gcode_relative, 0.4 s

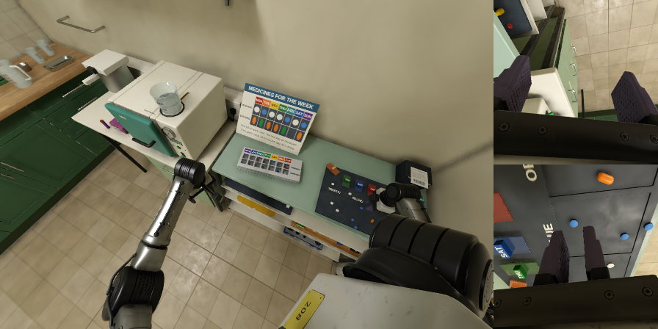R -20 -619 957, 0 0 -100, -46 89 0, 20. L 512 -76 1077, 0 0 -100, 0 100 0, 94. Base. Camera 210 -45 1714, 37 -34 -87, -67 -74 0

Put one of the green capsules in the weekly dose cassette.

T1 G91 G1 X-100.1 Y-35.3 Z-3.3 A-0.3 B0.1 C-1.4 S19.9
